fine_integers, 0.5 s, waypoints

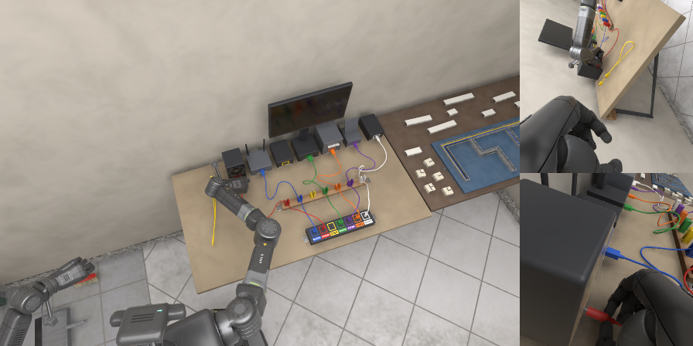R 621 -419 16, 34 -6 -94, -18 -98 0, 0, tips 17 37 107, 18 58 109, 6 44 74, -10 41 66, -21 39 59. L 430 243 224, 49 -5 -87, -5 99 -9, 11, tips 15 -28 124, 15 -65 125, 6 -43 74, -10 -40 66, -21 -39 60. Base. Camera -108 -259 1461, 45 -17 -88, -40 -91 -4
62142,-41937,1554,30507,-2709,5365,0,1664,3744,10664,1841,5844,10862,606,4365,7435,-1002,4063,6616,-2116,3915,5940,42988,24277,22446,-945,26311,-993,1126,1510,-2793,12402,1542,-6544,12518,587,-4294,7395,-1000,-4018,6615,-2149,-3880,5996,0,0,0

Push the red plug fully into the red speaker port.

62589,-41916,1554,30510,-2691,5398,30,1859,4450,10160,2021,4871,10367,614,4372,6869,-999,4060,6147,-2025,4019,5432,42975,24295,22445,-943,26313,-992,1113,1517,-2742,12401,1477,-6588,12487,573,-4309,7422,-1014,-4043,6530,-2102,-3926,5968,4,9,2
